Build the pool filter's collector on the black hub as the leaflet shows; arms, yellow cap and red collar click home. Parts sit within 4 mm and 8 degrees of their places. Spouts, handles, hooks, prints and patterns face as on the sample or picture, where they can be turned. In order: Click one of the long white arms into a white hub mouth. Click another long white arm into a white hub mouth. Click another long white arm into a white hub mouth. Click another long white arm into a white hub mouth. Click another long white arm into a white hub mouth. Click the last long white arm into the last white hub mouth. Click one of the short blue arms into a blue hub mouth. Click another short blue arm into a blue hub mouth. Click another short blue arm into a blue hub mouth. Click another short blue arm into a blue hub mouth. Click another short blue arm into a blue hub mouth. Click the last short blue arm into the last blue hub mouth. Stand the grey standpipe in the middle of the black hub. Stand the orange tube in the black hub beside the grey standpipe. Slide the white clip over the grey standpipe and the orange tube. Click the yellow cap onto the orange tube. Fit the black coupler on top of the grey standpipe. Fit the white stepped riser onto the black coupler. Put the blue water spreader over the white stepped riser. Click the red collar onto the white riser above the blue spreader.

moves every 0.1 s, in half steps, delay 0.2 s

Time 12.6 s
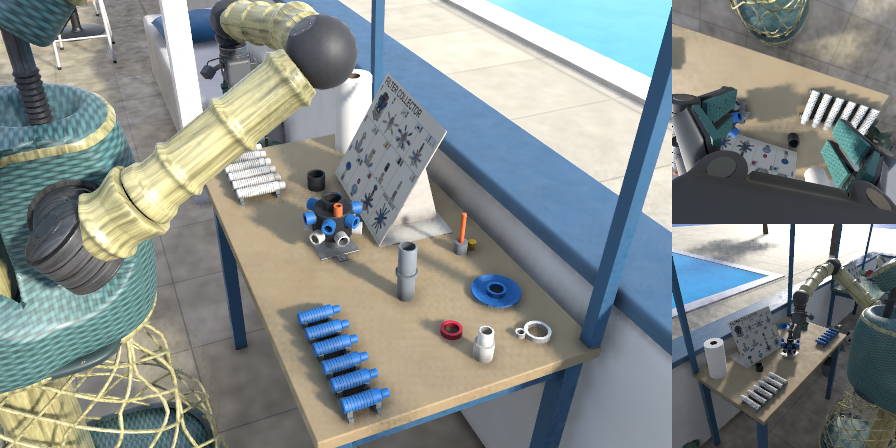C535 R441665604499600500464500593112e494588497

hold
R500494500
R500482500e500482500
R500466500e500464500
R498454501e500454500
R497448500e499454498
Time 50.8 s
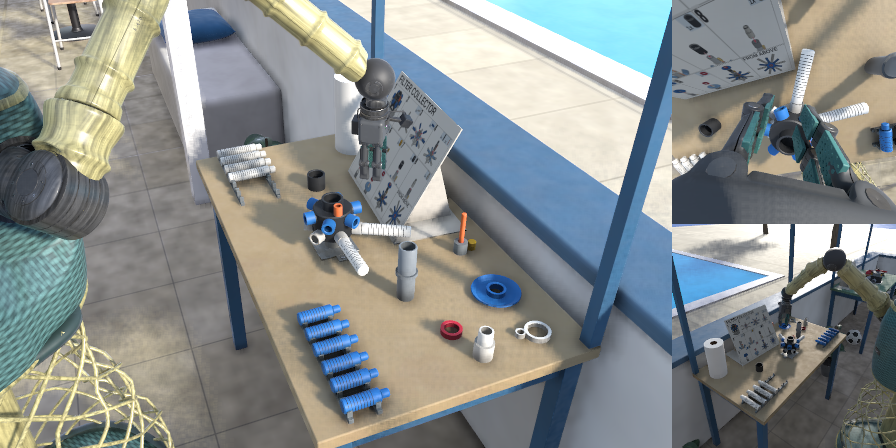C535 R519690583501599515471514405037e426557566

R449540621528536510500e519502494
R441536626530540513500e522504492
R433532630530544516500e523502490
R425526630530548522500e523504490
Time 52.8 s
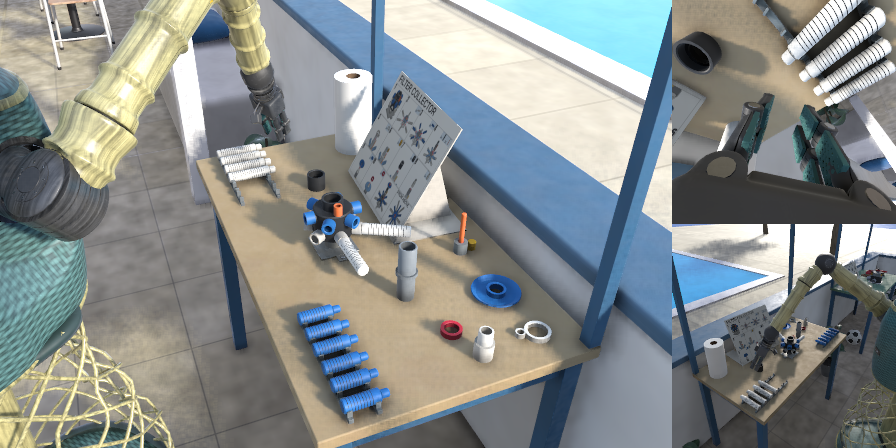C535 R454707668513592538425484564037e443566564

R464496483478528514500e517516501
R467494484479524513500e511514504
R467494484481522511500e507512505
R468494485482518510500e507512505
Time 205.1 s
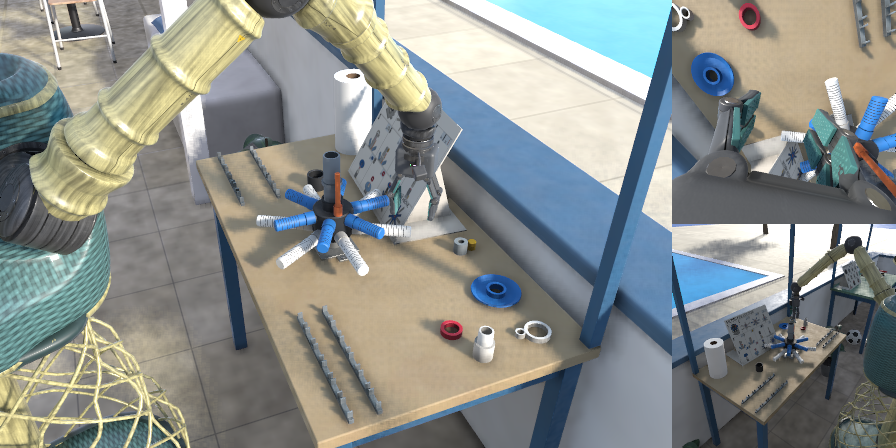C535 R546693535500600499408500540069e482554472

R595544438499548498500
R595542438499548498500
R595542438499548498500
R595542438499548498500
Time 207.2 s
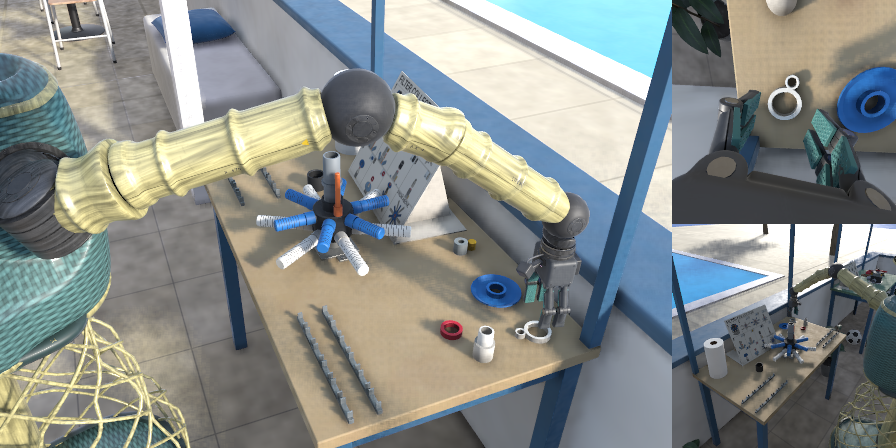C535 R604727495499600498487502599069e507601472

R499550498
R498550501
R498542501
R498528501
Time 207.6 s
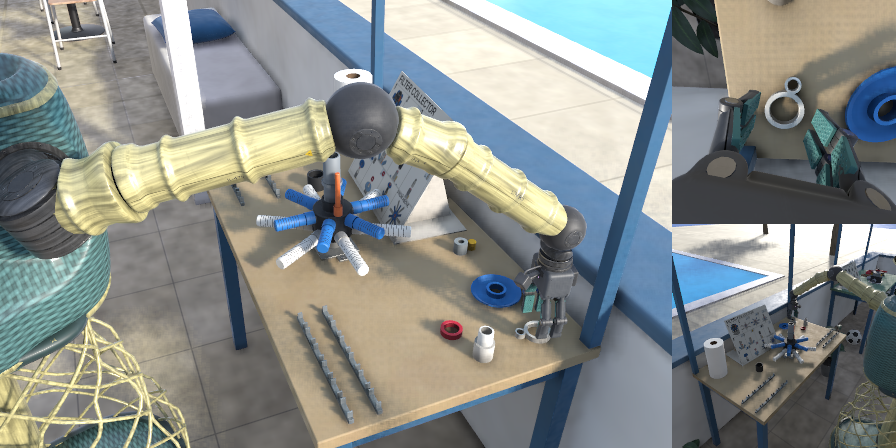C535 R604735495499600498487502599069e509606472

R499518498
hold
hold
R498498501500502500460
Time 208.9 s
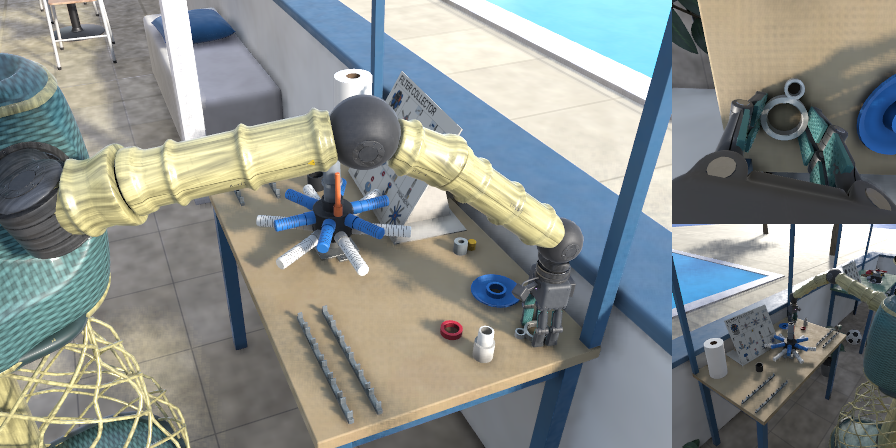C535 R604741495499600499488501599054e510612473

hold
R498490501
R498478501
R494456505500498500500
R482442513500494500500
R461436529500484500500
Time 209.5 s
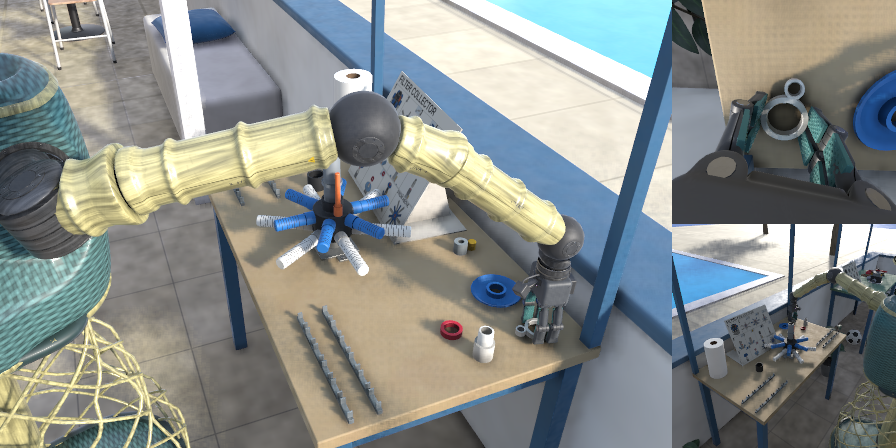C535 R604737495499600499487501599054e509608473

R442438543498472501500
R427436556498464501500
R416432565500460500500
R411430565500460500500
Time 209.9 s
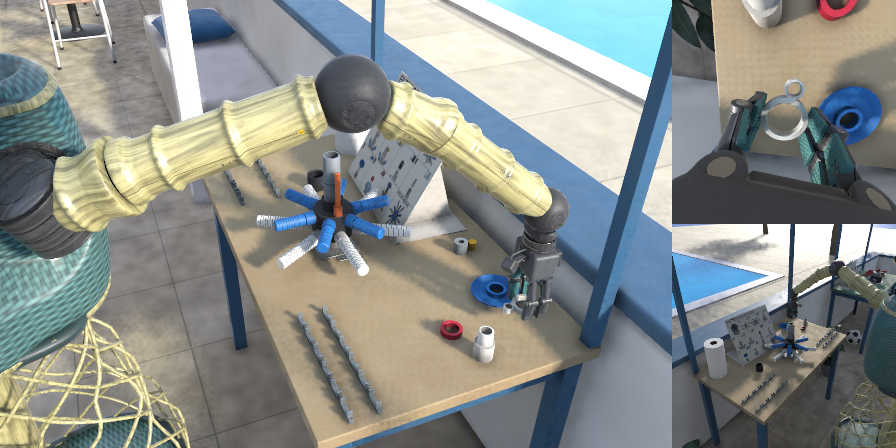C535 R593723504500600499469501595054e503590473

R411428565498460501500e459420499
R412430566500458503500e457426500
R412430566500458503500e457430503
R412430566500458503500
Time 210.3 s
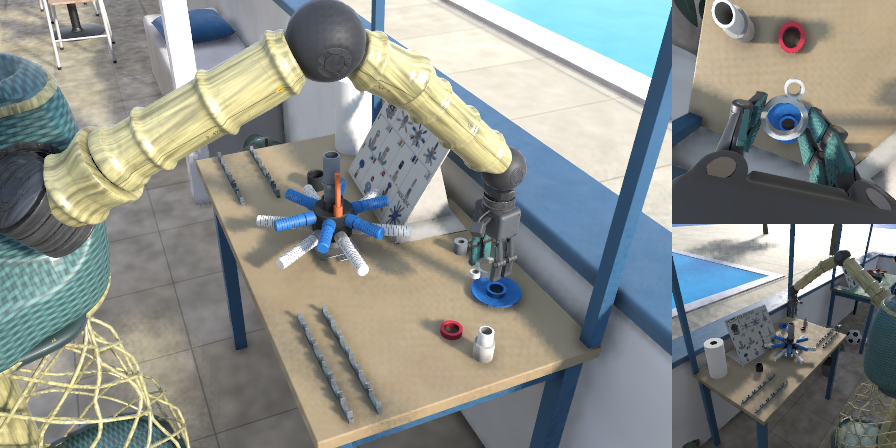C535 R574708518500600499442501582054e494572474

R410430568500458503500
R409432569498458501500
R410434568498456501500
R409436569501456502500
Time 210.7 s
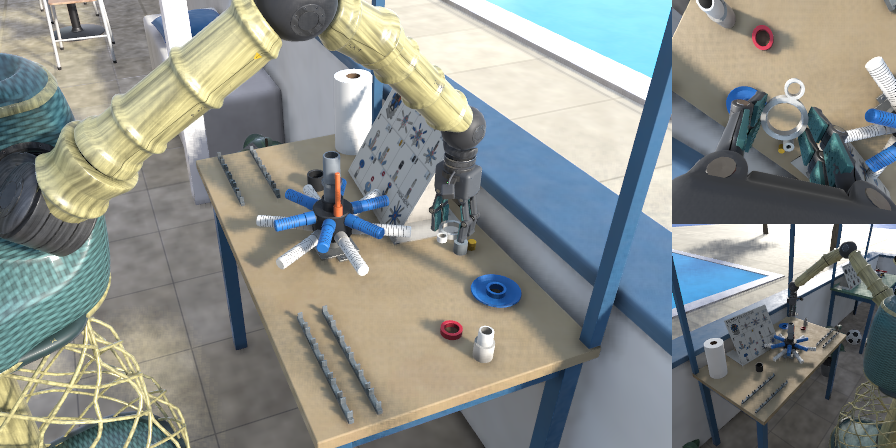C535 R558695530500600499422501563054e486561474

R408436568501456502500e461458495
R408438568500458503500e463462498
R407440570498456501500e464466502
R406444572498456501500e467470505
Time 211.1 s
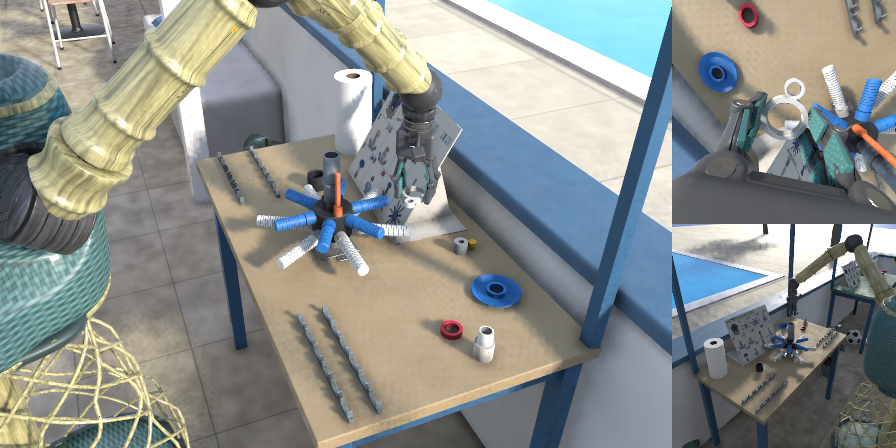C535 R539682545500600499406501535054e476549475

R406450572501456502500e470474508
R403458572501454502500e475478514
R402468573500454503500e480486520
R409484569500456503500e487494525
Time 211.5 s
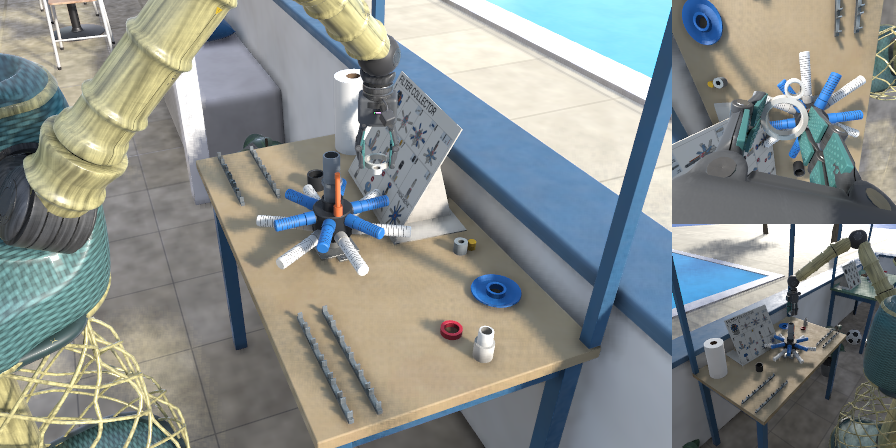C535 R516669562500600498400500498054e467540478

R419498563501462502500e492500528
R437512550501470502500e500504527
R455520534500478500500e504508526
R475524520500488500500e507510517
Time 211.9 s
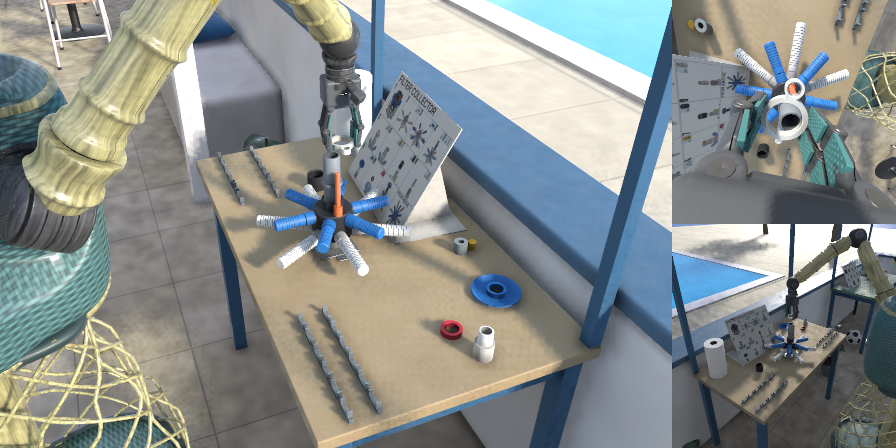C535 R500667575500600498404500471054e464539482

R490520506501496502500e506508510
R497510503e505504503
R500502500
hold
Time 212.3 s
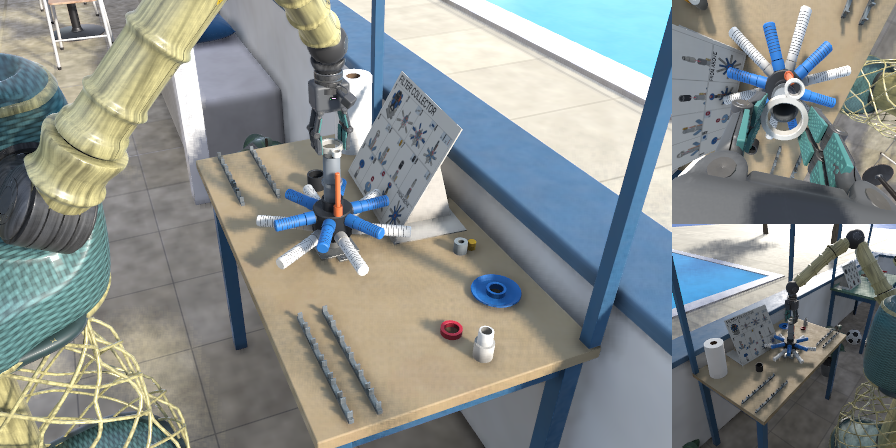C535 R495672578500600498407499464054e466541487

hold
hold
R500508500
R500516500
R502522499
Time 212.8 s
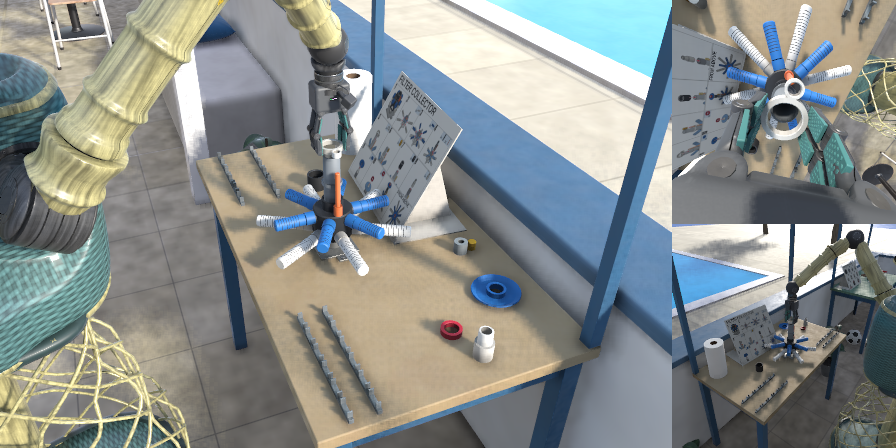C535 R495672578500600499407499464054e466541487

R502524499
R500524500
R498526501499498498500
R498534501
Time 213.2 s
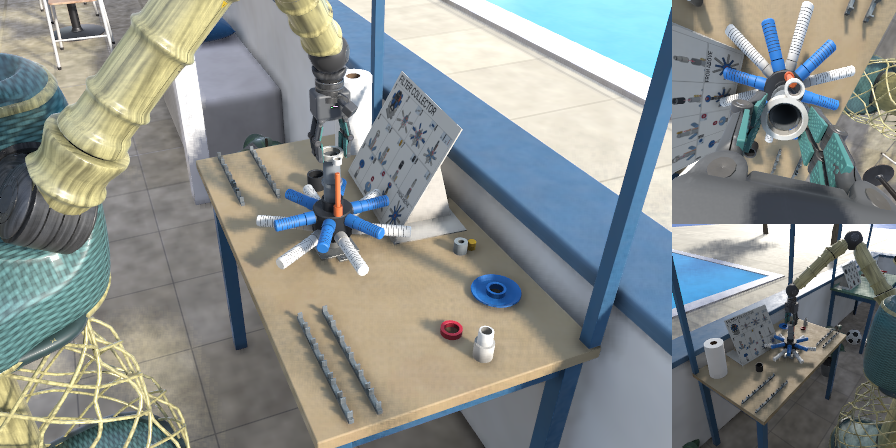C535 R496677578500600499407499464054e467543489

R498542501500498500500
R500540500
R500538500
R498542501501502502500
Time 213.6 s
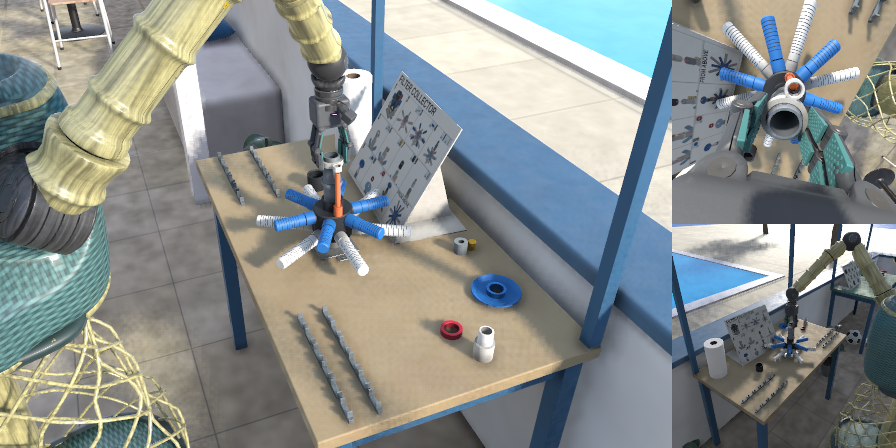C535 R496683578500600498407500463054e468545492

R498546501
R498544501
R498538501
R498534501
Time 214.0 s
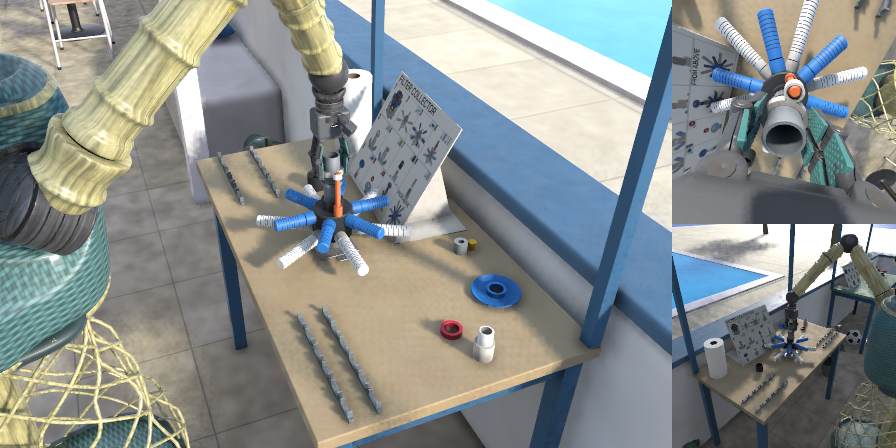C535 R495689578500600498407499463054e470547496

R498530501
R498524501
hold
hold
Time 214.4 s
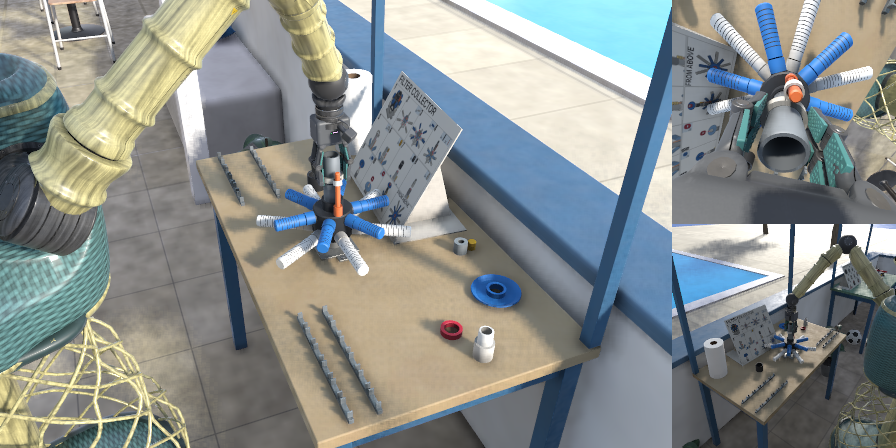C535 R495692578500600499407500463053e470548497

hold
R498510501500500500517
R498500501
R498496501
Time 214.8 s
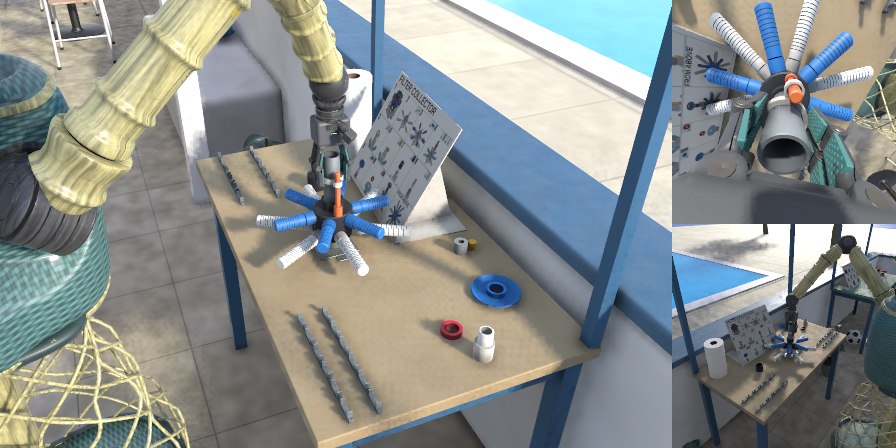C535 R495692578500600499407500463055e471549497

hold
R499486498
R502480499e501494483
R502476499
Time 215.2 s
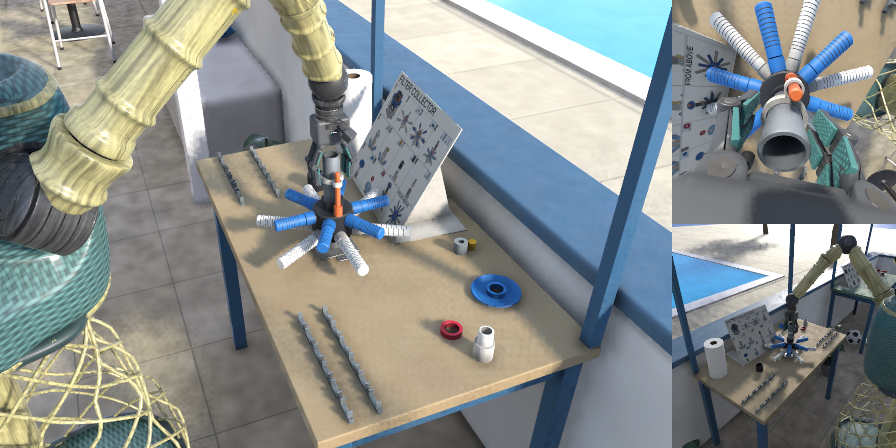C535 R495691578500600499407500463070e470548497

R500480497
R499488498
R498496501
hold
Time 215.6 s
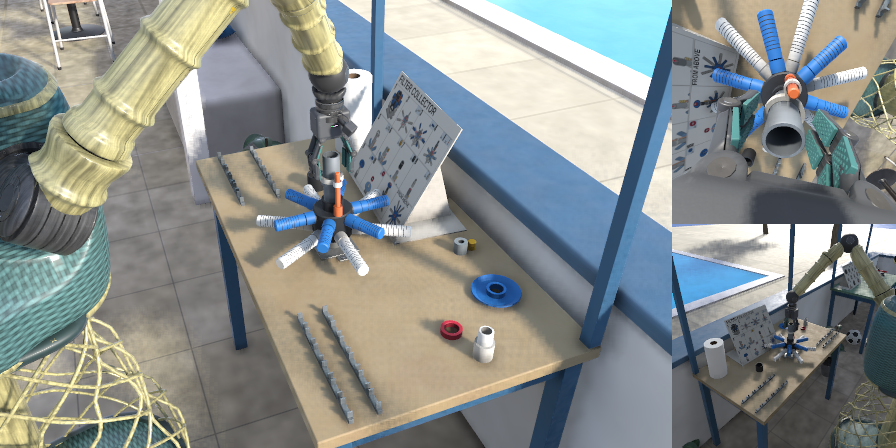C535 R495687577500600499407500463070e470546494

R500500500500500500472
hold
hold
hold
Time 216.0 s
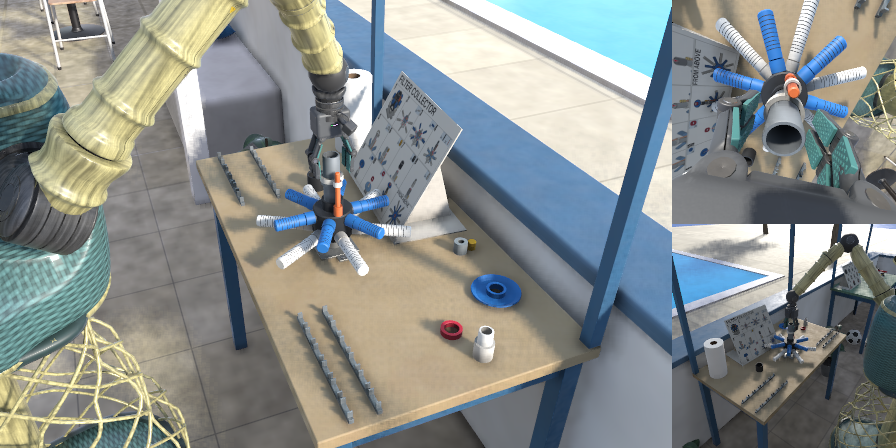C535 R496687578500600499407500463055e470546493

hold
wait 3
R500506500
R500512500
R500518500
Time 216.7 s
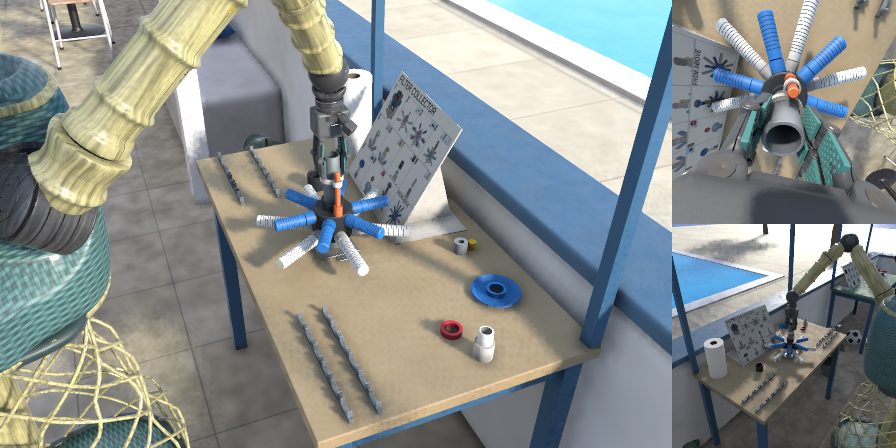C535 R496687578500600499407500463042e470546493

R498520501
R498522501
R498526501498500501497
R498524501500500503508
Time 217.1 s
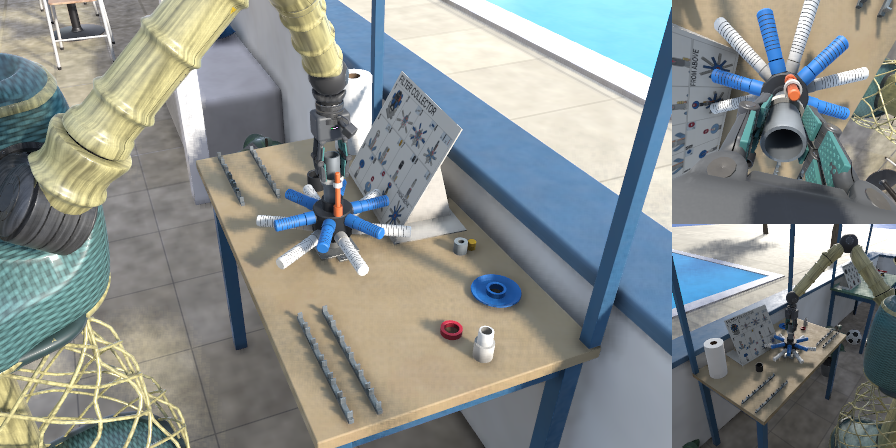C535 R496689577501600499407500463043e470547495

hold
R498524501500500500500
hold
hold
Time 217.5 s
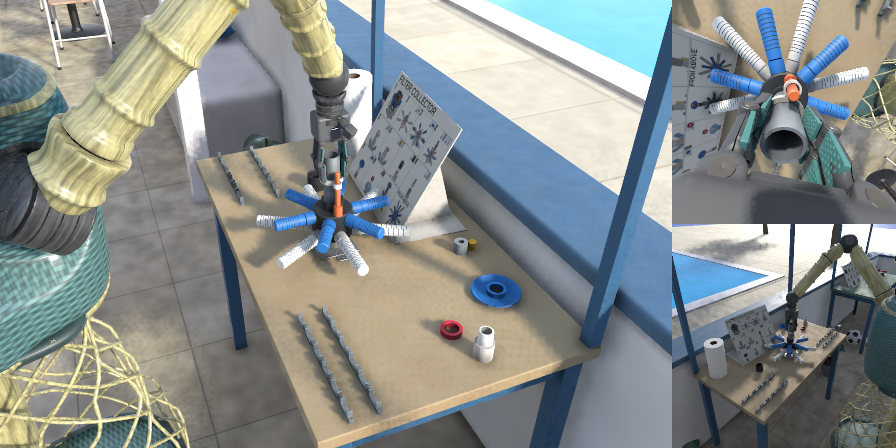C535 R496689577500600499407500463043e471548495

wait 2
R500526503
R500528503
R500532503
R500534503
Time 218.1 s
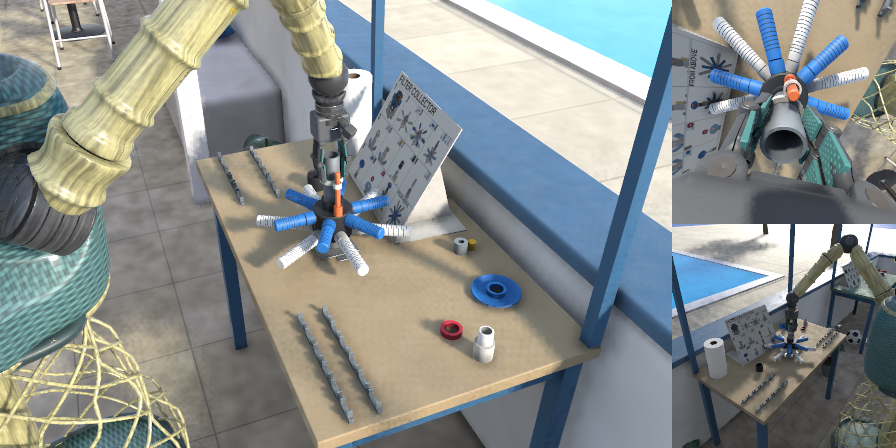C535 R496689577500600498407500463043e470548495

R500534503500500500506
hold
hold
hold
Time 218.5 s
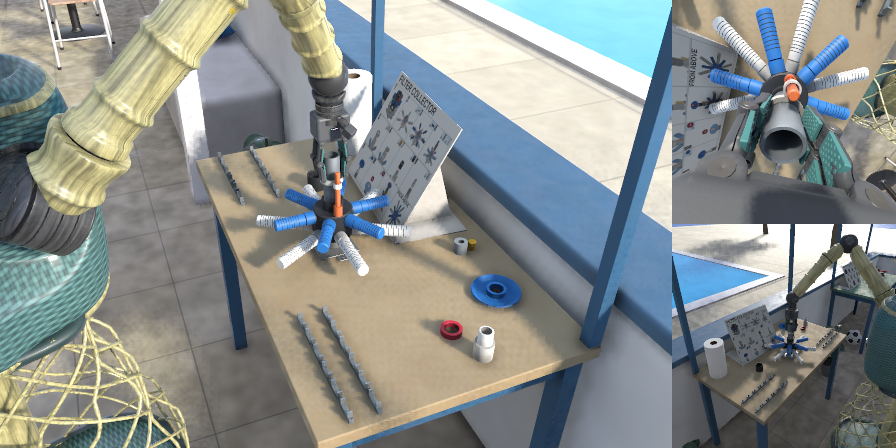C535 R495689577500600499407500463044e470548495

R498534501500500500508
hold
hold
R500536503
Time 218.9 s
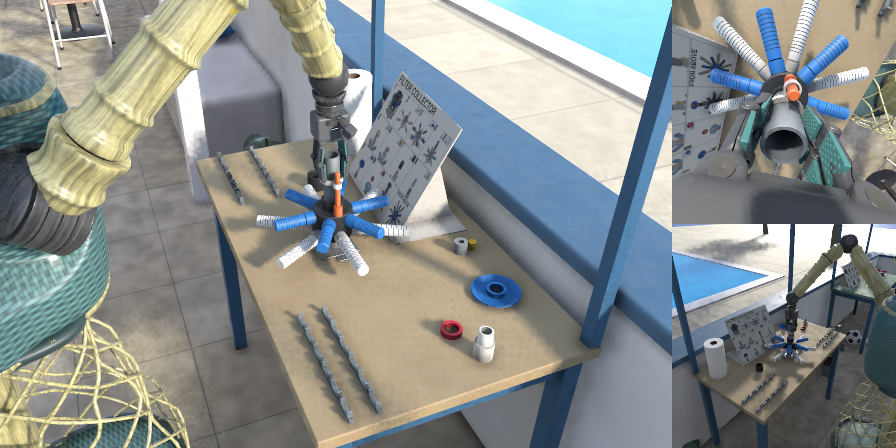C535 R495689577500600499407500463044e470548495

R500538503
R500540503498500501506
R501542502
hold
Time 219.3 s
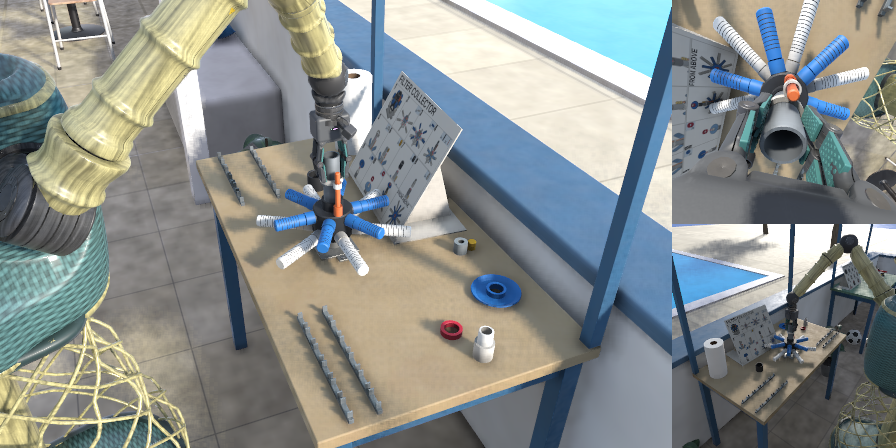C535 R495689577500600499407500463044e470548495

hold
R500542503500500500500
hold
hold
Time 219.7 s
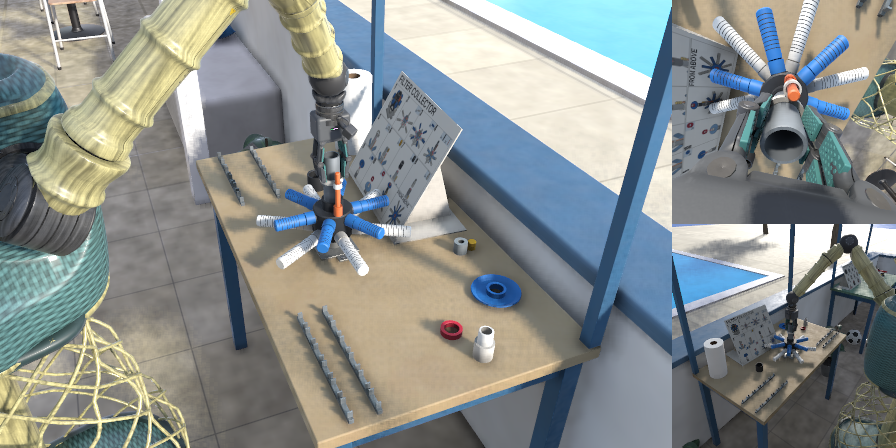C535 R496689577500600499407500463044e471548495

R500522503500500500510
R500504503500500500503
R498498501
R498494501500500500494
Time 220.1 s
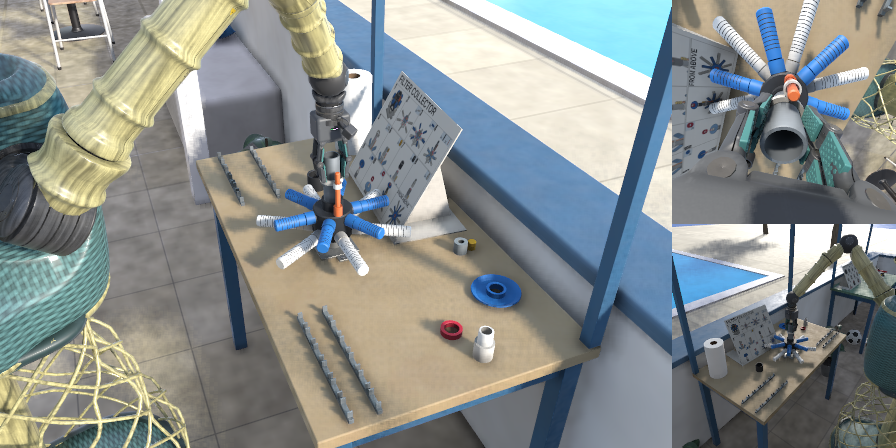C535 R496690577500600498407499463050e470548495

R497488500
R500478500
R500456500
R502434499
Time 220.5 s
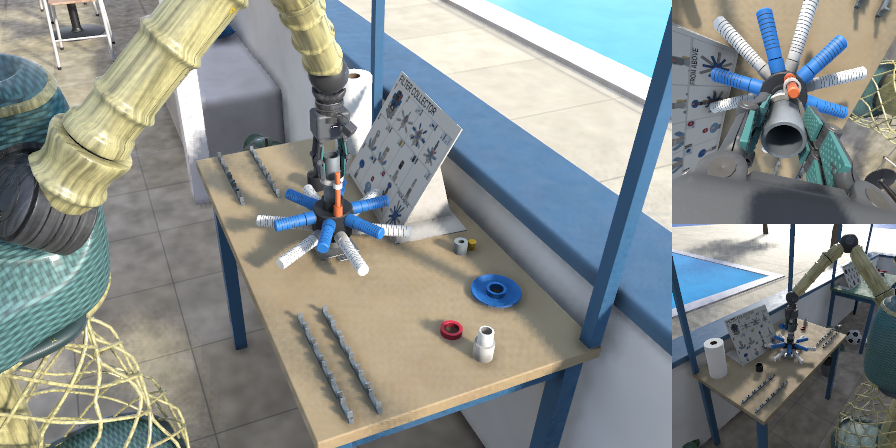C535 R496687578500600498407499463045e469546494

R508418491500506500500
R518416481500510500488e482472449
R533436471500516500500e489480451
R542464463500520500500e495488461
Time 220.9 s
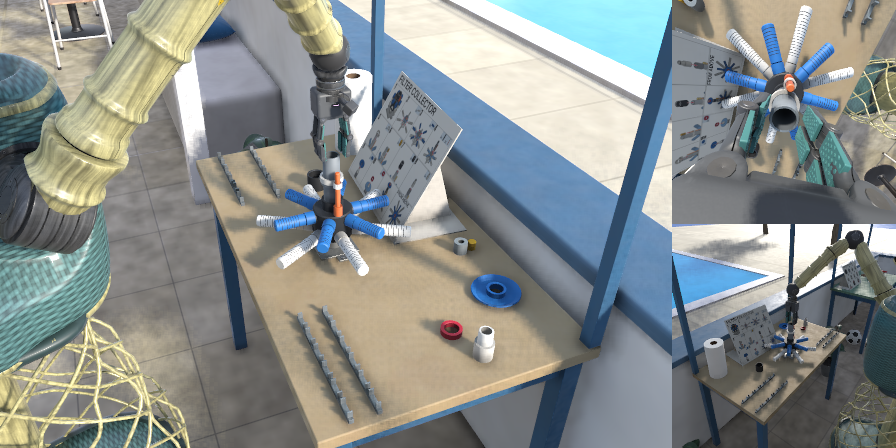C535 R497670576500600499406500467045e465540485

R538486464500520500500e500496473
R532496472499516498500
R534502475499518498500
R546510473500522500500
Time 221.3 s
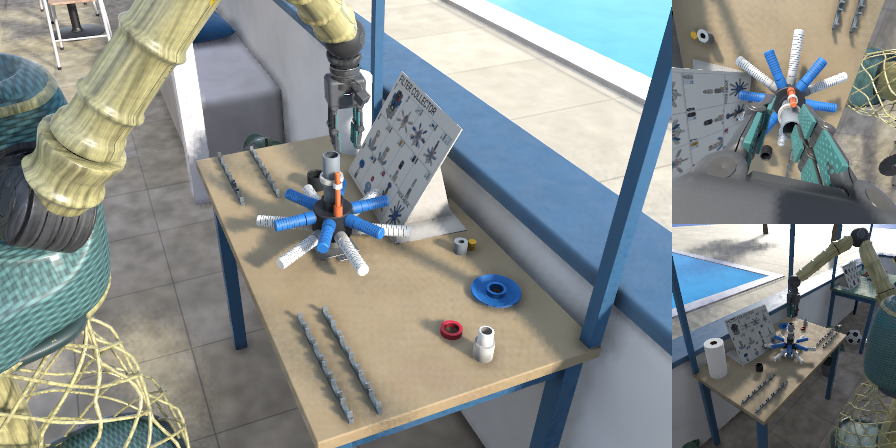C535 R506665568500600499402500480033e464538478

R567526473500532500500
R588540476500542500500
R599554488500548500500
R602564498500550500500
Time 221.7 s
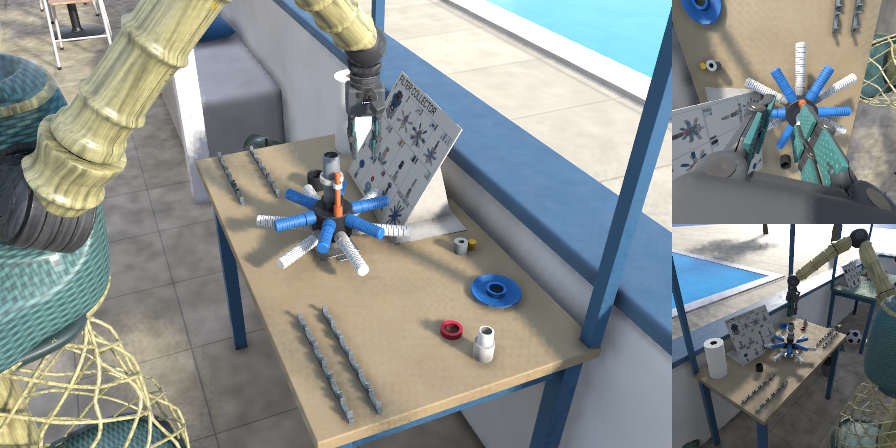C535 R520670562500600499400500504033e468542479

R603570508499550498500e547562557
R603574514499550498500
R599576519500548497500
R598576523500548497500
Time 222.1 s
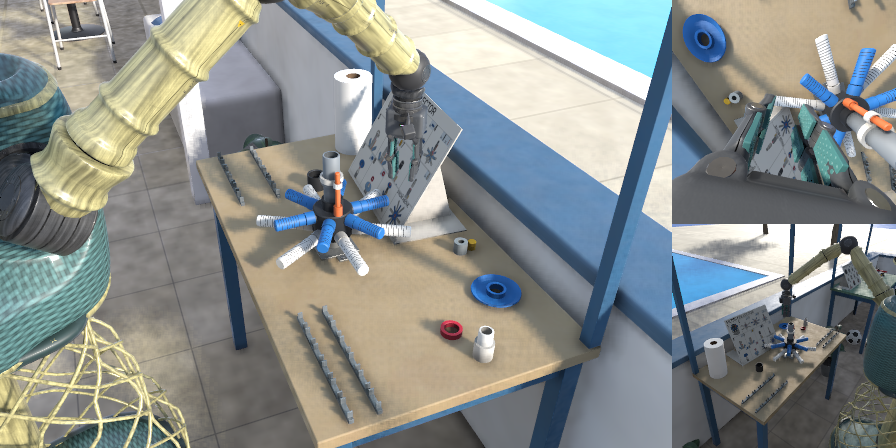C535 R542685563499600498409500541033e479555490

R597576526502548499500
R597578526502548499500
R596578525500546497500
R593576525500544497500
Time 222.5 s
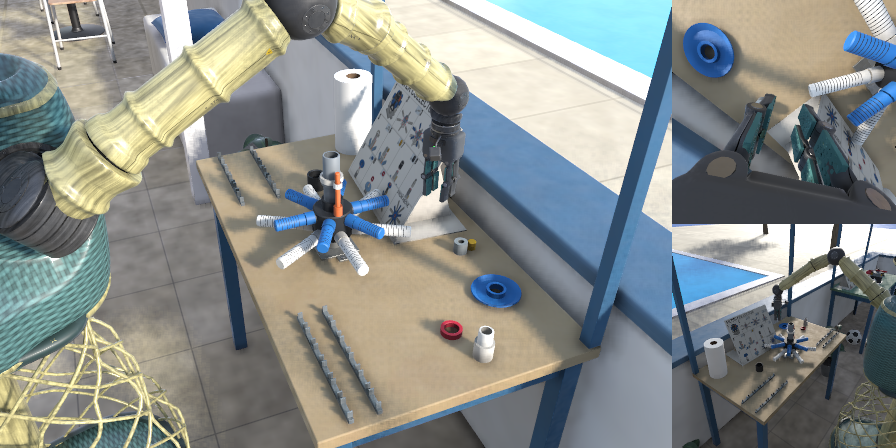C535 R563701568498600498429500571033e489575504

R583570525500542497500
R572566522500536497500
R550558515500524497500
R529552509502514499500
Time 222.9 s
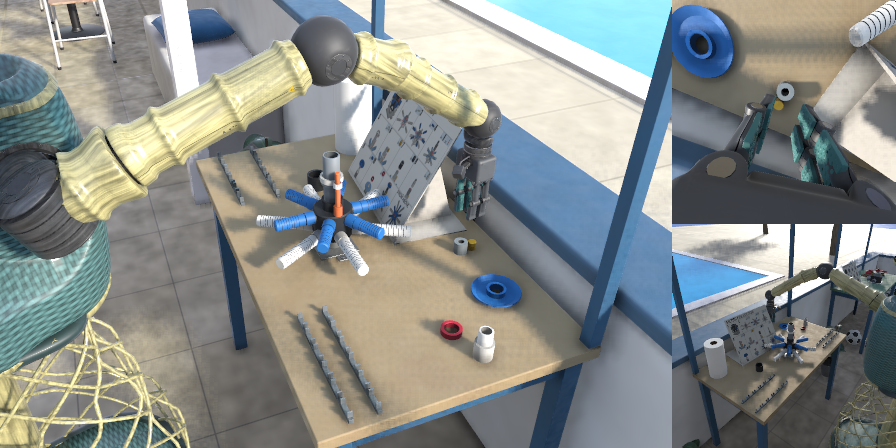C535 R582717572498600498454501589033e496599514

R514536507503508497500
R504524502
R500510500
hold
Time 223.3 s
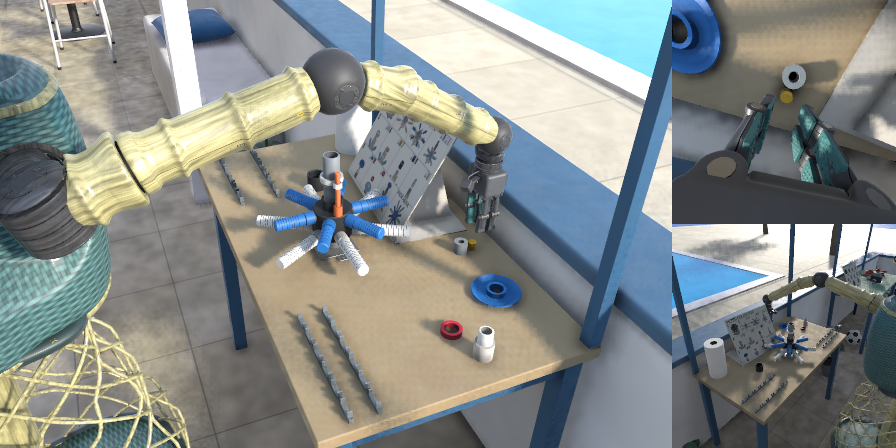C535 R586725573499600499461501592033e498608517

hold
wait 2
R498508501
R498520501
R498538501
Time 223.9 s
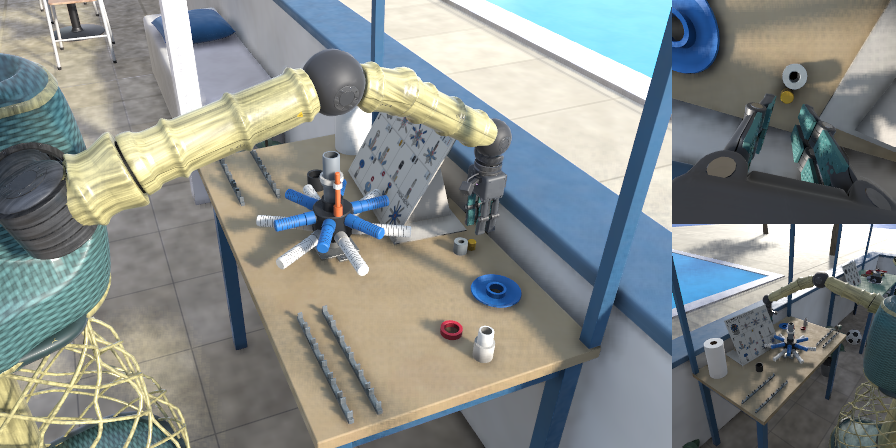C535 R586727573499600499460501592033e498609517

R500548500
R499550498
R500542500
R498530501
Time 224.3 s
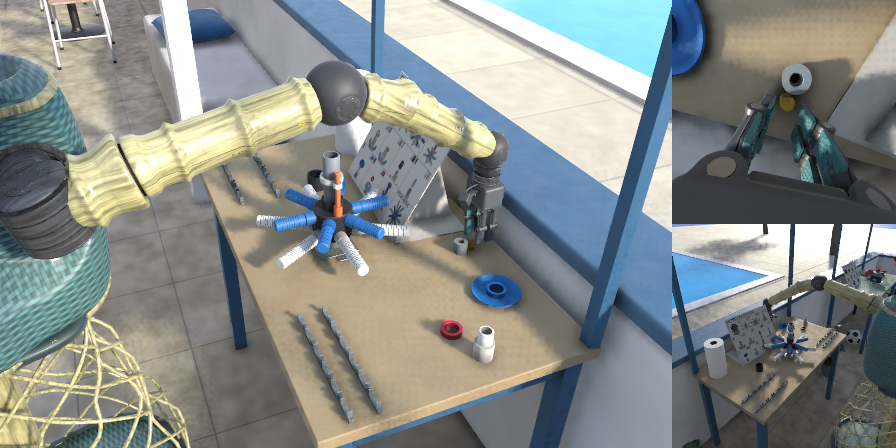C535 R586736573499600499460501592033e499616518

R498518501
R500508500
hold
hold
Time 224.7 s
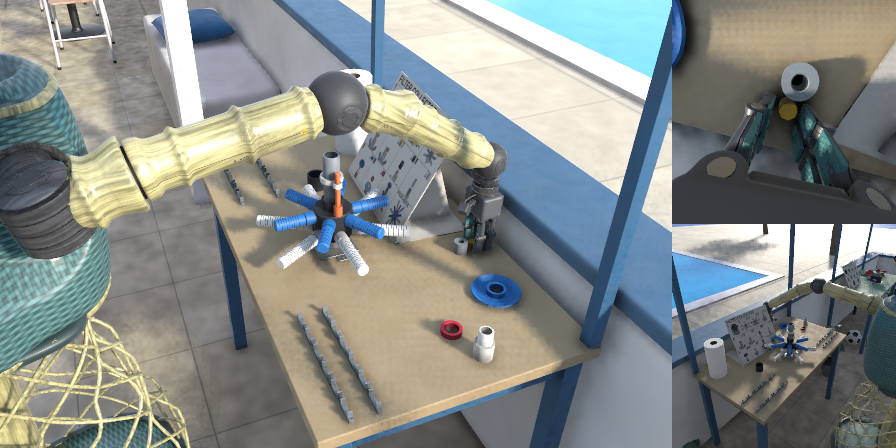C535 R586741573499600499460501592033e499620519

R497500500500500500467
hold
hold
R500500500
hold
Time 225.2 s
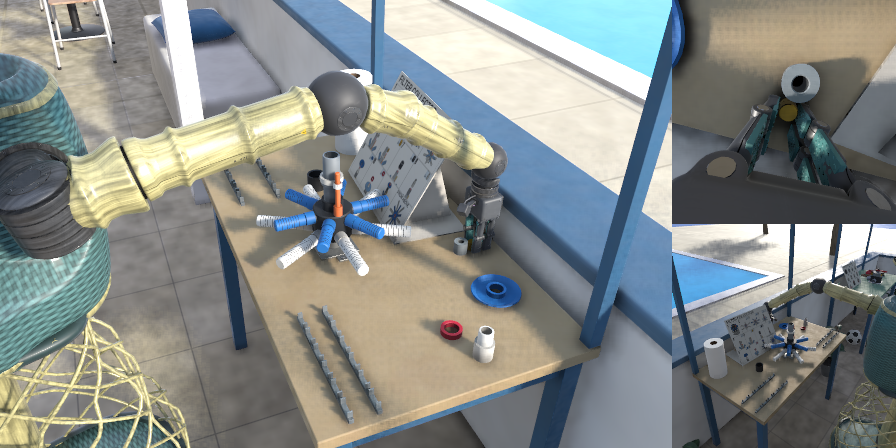C535 R586741573499600499460501592020e499620519

hold
hold
R498490501
R498478501
R496460498500502500500e499468490
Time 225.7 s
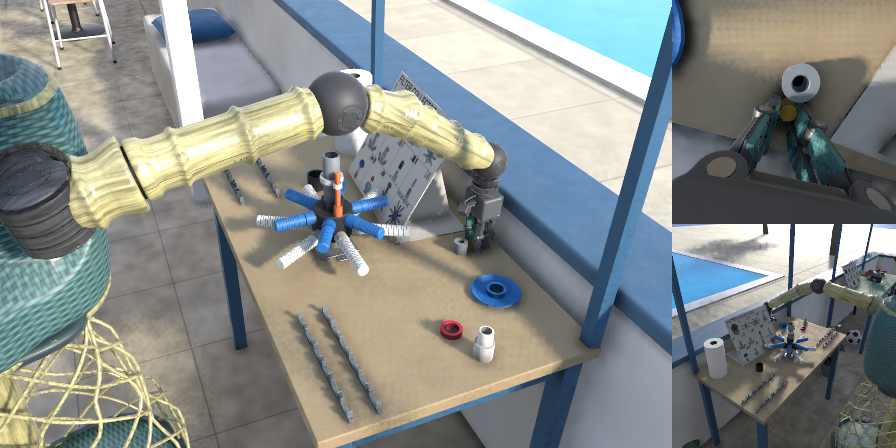C535 R586741573499600499460501592020e499619519

R489450494500506500500e498452486
R484454490500508500500
R477466489498512501500
R471474485498516501500
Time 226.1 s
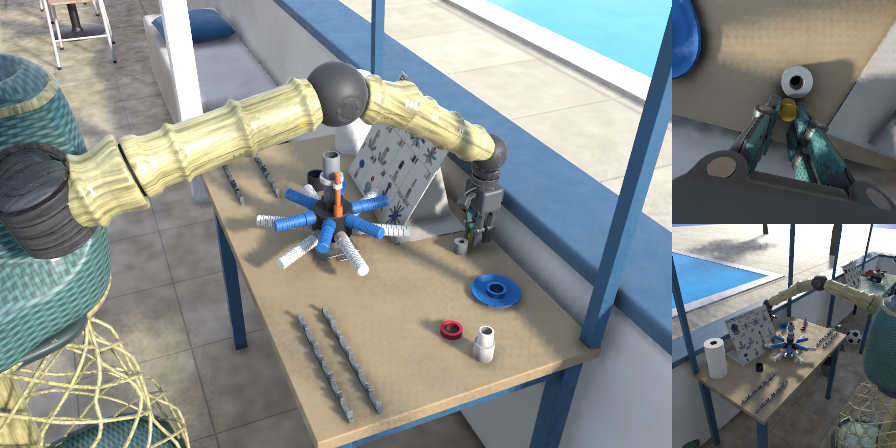C535 R585734573500600499462501593020e499613517

R467472484500518500500
R453464477500524500500
R440452468498532501500
R425440462498542501500
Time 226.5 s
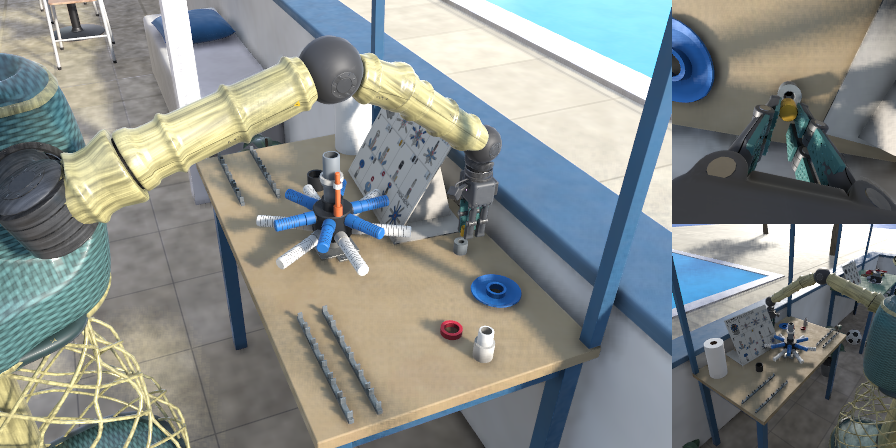C535 R578726569500600499475501597020e495596515

R415434460498546501500
R409430463498550501500
R407430467500552503500
R405430474500550503500
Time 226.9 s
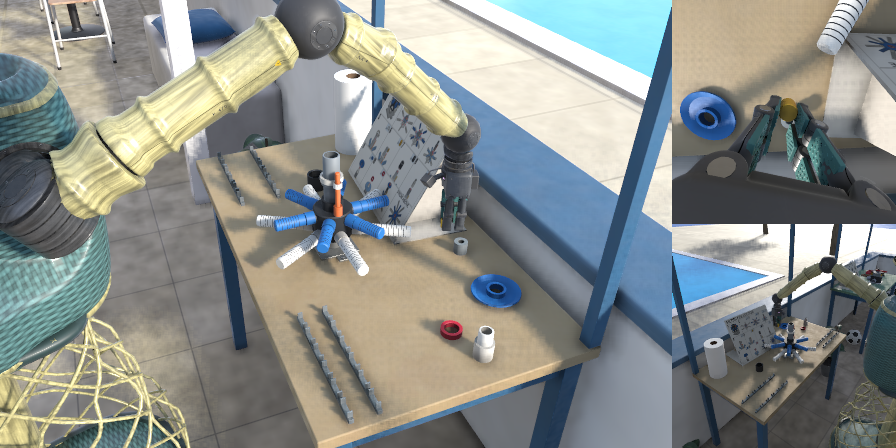C535 R564716562500600499502501600020e487578513

R405430480498550501500
R404428488498552501500
R401428496498552501500
R403430508498550501500e401432523
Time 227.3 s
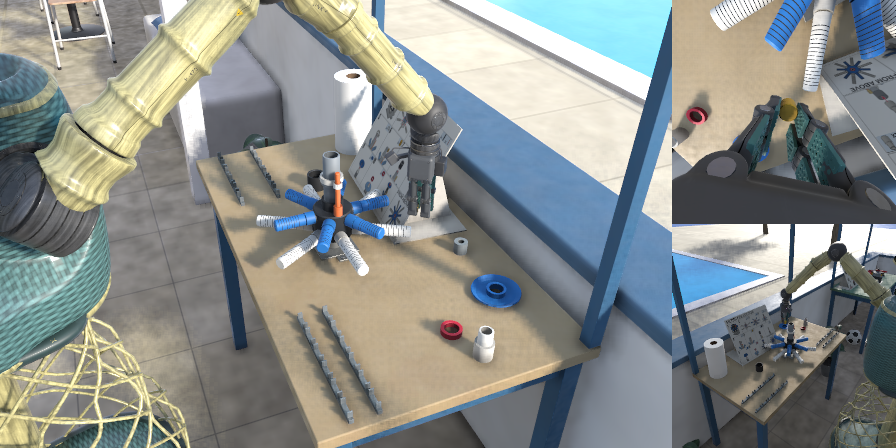C535 R541698555500600499544501590020e464551515

R404432521500550503500
R405434528500548503500
R410440531500544503500
R422448529500540503500
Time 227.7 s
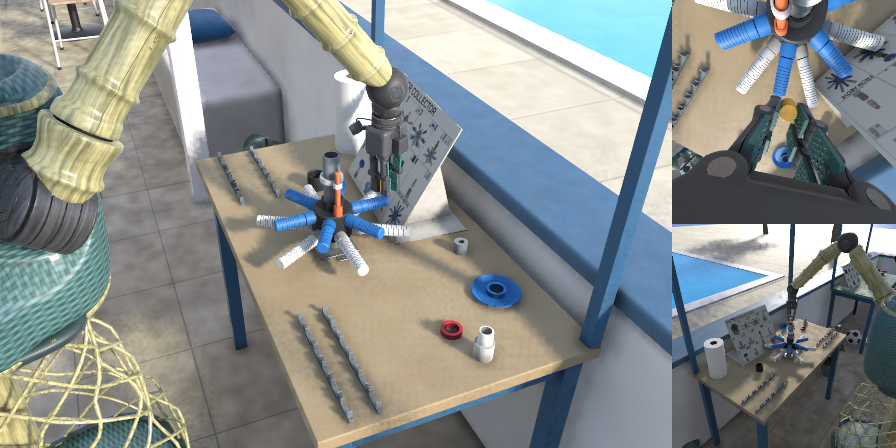C535 R521683557500600499574500567020e441538521

R435458525500534503500
R449476521498526501500
R461494516498520501500e468492506
R478506511500512500500e501496492
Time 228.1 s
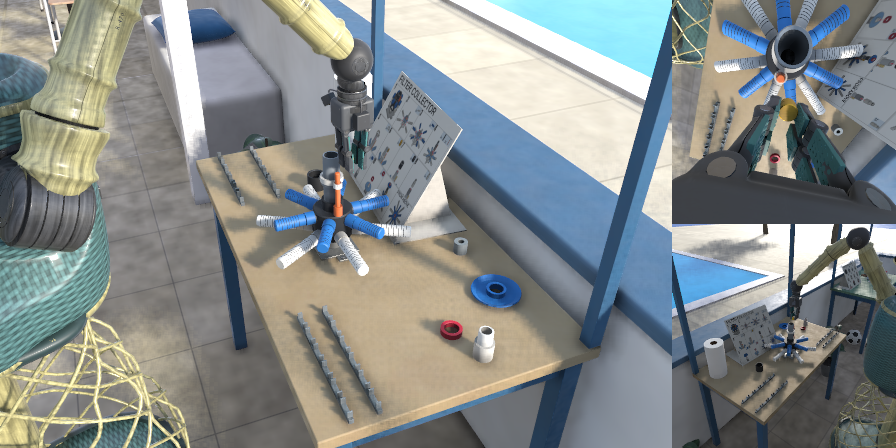C535 R505673563500600499590501543020e423532527

R493514504e515498487
R499512498501500502500e515500492
Re506500498
hold
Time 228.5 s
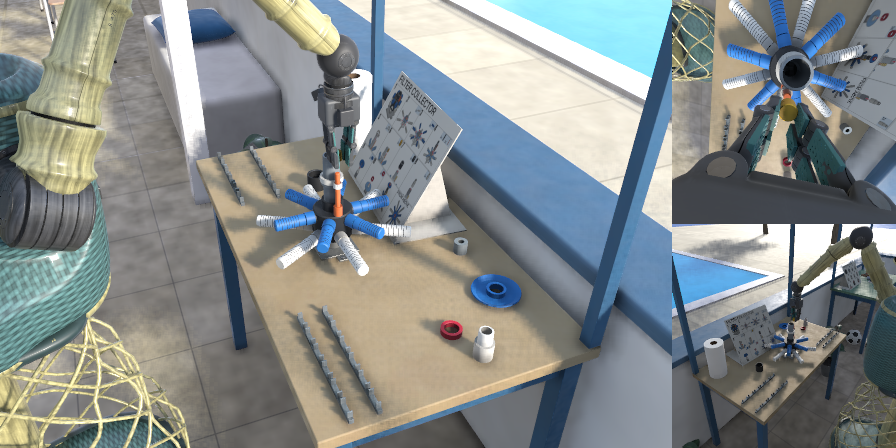C535 R501674565500600499593501537020e424532525

hold
hold
hold
hold
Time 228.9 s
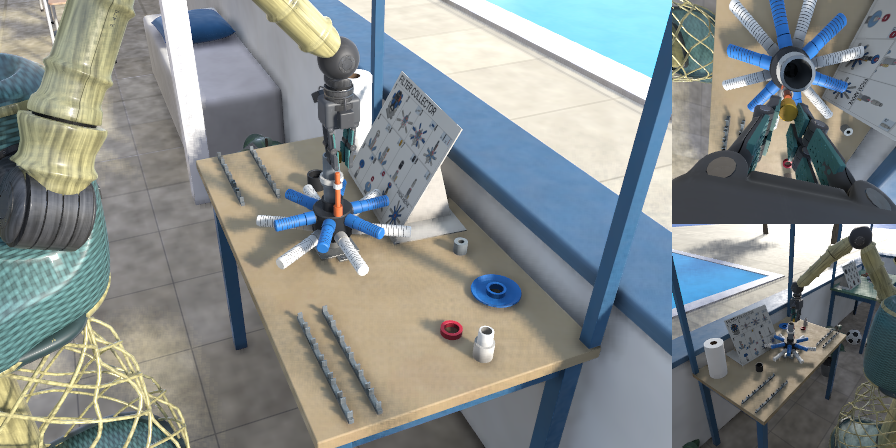C535 R500674565499600499593501537020e424532525

R498508501
R501518502
R503528500
R503532500
